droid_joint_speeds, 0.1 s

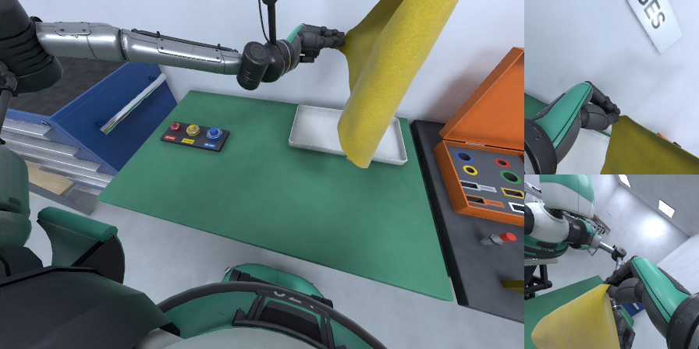R joints 100 20 -38 57 131 -114 -52, 457 -84 465, -23 37 -90, -50 75 44, 0, tips 15 47 123, 25 53 126, 5 38 120, -10 43 56, -22 42 51. L joints 115 42 -117 105 164 29 26, 630 -8 298, 34 -94 -10, -94 -34 0, 0, tips 15 -40 125, 23 -49 125, 5 -48 126, -10 -43 56, -22 -42 51. Torso joints 229. Base. Head 16 49. Camera 135 21 466, 52 18 -83, 27 -96 -4

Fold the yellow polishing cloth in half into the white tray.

[0.03, 0.00, 0.01, -0.02, 0.01, -0.02, 0.02, 1.00, 0.000, 0.000, 0.000, 0.000, 0.000, 0.000, 0.000, 0.000, 0.000, 0.000, 0.000, 0.000, 0.000, 0.000, 0.000, 0.02, -0.03, -0.01, 0.00, 0.05, 0.03, -0.02, 0.99, 0.000, 0.000, 0.000, 0.000, 0.000, 0.000, 0.000, 0.000, 0.000, 0.000, 0.000, 0.000, 0.000, 0.000, 0.000, 0.000, 0.000, 0.000, 0.00, 0.00, 0.00]
